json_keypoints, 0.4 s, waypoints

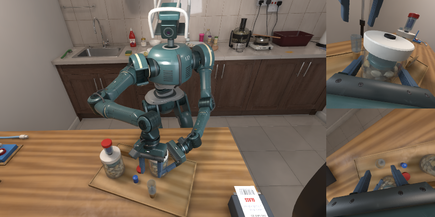R 574 -334 149, 23 -13 -97, -65 -76 -6, 57. L 490 -280 63, 11 -97 -20, -99 -11 0, 89. Base. Camera 933 -417 705, -75 30 -59, 39 92 -3
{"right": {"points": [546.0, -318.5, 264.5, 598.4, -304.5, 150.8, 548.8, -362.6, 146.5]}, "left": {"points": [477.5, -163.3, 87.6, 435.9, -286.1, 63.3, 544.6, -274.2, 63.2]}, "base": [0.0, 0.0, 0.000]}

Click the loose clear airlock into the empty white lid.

{"right": {"points": [548.8, -320.7, 245.5, 598.8, -307.9, 131.6, 563.2, -367.7, 130.5]}, "left": {"points": [477.6, -163.2, 88.2, 438.6, -285.6, 63.9, 542.0, -274.3, 63.6]}, "base": [-0.2, 0.1, 0.000]}
